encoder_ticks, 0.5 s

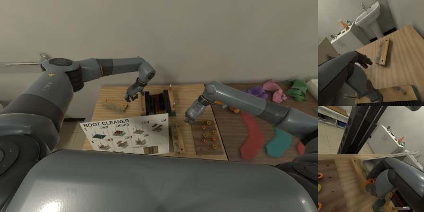R joints 33 65 -55 115 102 -75 -87, 377 -170 143, -1 2 -100, -68 73 2, 9, tips 17 33 122, 25 60 124, 6 59 124, -14 42 56. L joints 70 39 -88 67 -104 98 -17, 526 191 139, 3 -2 -100, 49 -87 4, 86, tips 17 5 124, 28 -98 125, 6 -98 125, -13 -40 67. Torso joints 784. Base. Head 4 60. Camera 117 5 742, 50 3 -87, 7 -100 0
2421,2783,1426,3362,3209,1194,1055,9,17,33,122,25,60,124,6,59,124,-14,42,56,2840,2491,1044,2806,870,3168,1859,86,17,5,124,28,-98,125,6,-98,125,-13,-40,67,784,0,0,2048,2093,2731

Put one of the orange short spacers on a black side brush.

2544,2621,1441,3211,3211,1173,1186,0,21,58,112,24,45,118,6,47,118,-13,42,57,2771,2594,1078,2756,937,3136,1917,87,16,5,124,28,-98,125,6,-99,125,-13,-40,66,784,0,0,2048,2094,2731
